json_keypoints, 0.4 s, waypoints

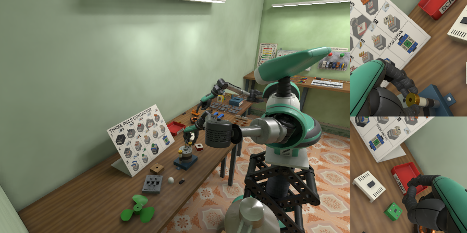R 492 -169 999, 0 -1 -100, 94 34 0, 0, tips 33 78 94, 29 110 121, 5 40 64, -10 37 58, -22 37 55. L 487 130 918, 4 17 -98, -98 21 0, 16, tips 14 -30 124, 24 -59 126, 7 -62 126, -10 -43 56, -22 -42 51. Base. Camera 112 1028 1578, 42 -79 -44, -89 -45 -4
{"right": {"points": [492.3, -167.6, 1118.7, 482.9, -172.0, 998.7, 501.7, -165.2, 998.6], "thumb": [33.2, 78.2, 94.3], "index": [29.2, 110.1, 121.4], "middle": [5.4, 40.0, 64.1], "ring": [-9.8, 37.4, 58.3], "little": [-22.1, 37.2, 54.6]}, "left": {"points": [482.2, 109.8, 1036.0, 469.4, 134.1, 917.9, 504.1, 126.5, 917.9], "thumb": [14.5, -29.9, 123.7], "index": [24.3, -59.0, 126.0], "middle": [6.6, -61.9, 126.4], "ring": [-10.1, -43.2, 55.8], "little": [-22.1, -41.9, 50.7]}, "base": [0.0, 0.0, 0.000]}

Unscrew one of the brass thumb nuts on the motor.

{"right": {"points": [491.5, -167.3, 1118.6, 482.2, -171.8, 998.6, 501.0, -164.9, 998.5], "thumb": [33.1, 78.3, 94.1], "index": [28.5, 109.4, 120.9], "middle": [5.3, 40.0, 64.3], "ring": [-9.8, 37.2, 58.2], "little": [-22.0, 37.2, 54.5]}, "left": {"points": [481.5, 110.6, 1033.8, 478.7, 125.6, 914.4, 494.6, 138.6, 917.4], "thumb": [16.9, -44.9, 119.2], "index": [22.1, -48.3, 121.9], "middle": [5.7, -49.2, 120.2], "ring": [-10.3, -42.6, 56.1], "little": [-21.6, -41.9, 51.0]}, "base": [-0.1, 0.5, 0.000]}
